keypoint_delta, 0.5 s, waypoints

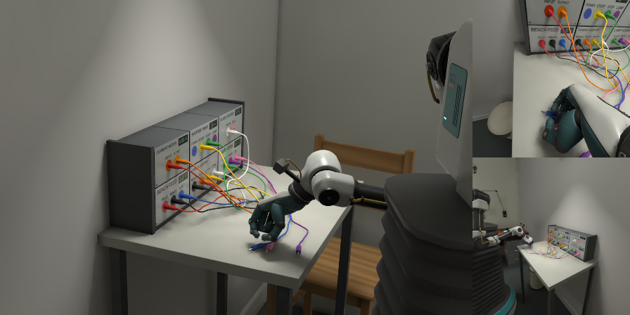R 69 594 1252, -32 88 -35, -55 13 83, 6, tips 18 32 106, 18 62 108, 7 43 74, -10 41 66, -21 39 60. Base. Camera 621, 1 30 95, 100 -2 0

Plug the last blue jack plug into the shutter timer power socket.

R489528510505500497502500496t500500500i500500500m500500500r500500500l501500500 B500500500
